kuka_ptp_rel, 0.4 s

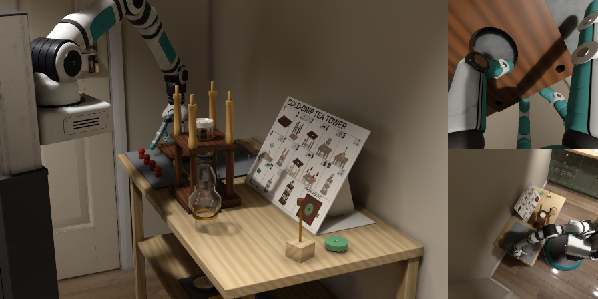R joints -26 61 79 0 40 -49, 618 274 31, 0 0 -100, 27 96 0, 54, tips 0 -35 145, 105 -34 136, 18 29 145, -19 29 145, -107 -35 135. Torso joints 682. Base. Camera -581 -1522 715, 59 75 -31, 79 -62 0

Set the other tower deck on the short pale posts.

PTP_REL {A1 0.01, A2 -1.27, A3 0.69, A4 0.00, A5 0.57, A6 -0.01}
GRIP(38.7)
SET_thumb({thumb_x 0.0, thumb_y -4.3, thumb_z 4.0})
SET_index({index_x -5.0, index_y 1.9, index_z 3.3})
SET_middle({middle_x 4.7, middle_y 2.1, middle_z 3.8})
SET_ring({ring_x -3.3, ring_y 2.0, ring_z 3.2})
SET_little({little_x 8.3, little_y 2.5, little_z 5.1})
